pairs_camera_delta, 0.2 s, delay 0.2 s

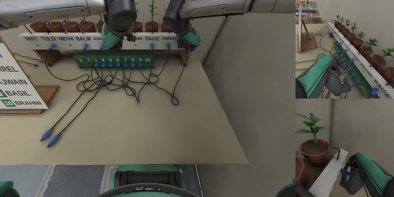R 192 -259 521, 2 23 97, 100 -7 -1, 2, tips 18 34 107, 19 58 109, 6 44 63, -10 43 56, -22 42 51. L -87 -223 396, 31 -9 95, 95 11 -30, 14, tips 17 -26 106, 17 -68 108, 6 -43 74, -10 -40 66, -21 -39 59. Base. Head 0 43. Camera 407, 0 -57 -82

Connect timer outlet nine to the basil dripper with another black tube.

R: position x=+0 y=+1 z=+0 grip=+11 thumb thumb_x=+0 thumb_y=-9 thumb_z=+0 index index_x=-1 index_y=+10 index_z=-1 middle middle_x=+0 middle_y=+0 middle_z=+4 ring ring_x=+0 ring_y=-1 ring_z=+3 little little_x=+0 little_y=+0 little_z=+1 | L: position x=+0 y=+0 z=+0 grip=+1 thumb thumb_x=+0 thumb_y=+0 thumb_z=+0 index index_x=+0 index_y=+0 index_z=+0 middle middle_x=+0 middle_y=+0 middle_z=-1 ring ring_x=+0 ring_y=+0 ring_z=+0 little little_x=+0 little_y=+0 little_z=+0 | base forward=+0 left=+0 turn_left=+0.0
